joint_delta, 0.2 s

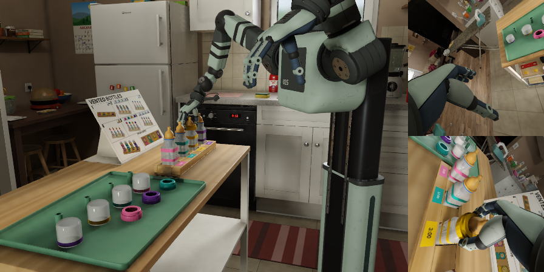R joints 146 48 -56 105 -44 -12 -76, 333 -503 134, 0 0 -100, 94 35 0, 51, tips 11 4 104, 20 68 105, 6 67 105, -9 36 47. L joints 153 -8 -77 119 -69 -18 -21, 385 408 395, 0 0 -100, -100 0 0, 81, tips 13 10 103, 18 -89 104, 3 -90 105, -11 -90 102. Torso joints 792. Base. Camera 667 977 442, -25 -94 -23, -96 26 -1

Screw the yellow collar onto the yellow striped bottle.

R525469516615599724685485t502524498i499492499m499491498r500500500 L499499502498501500504500 B500500500
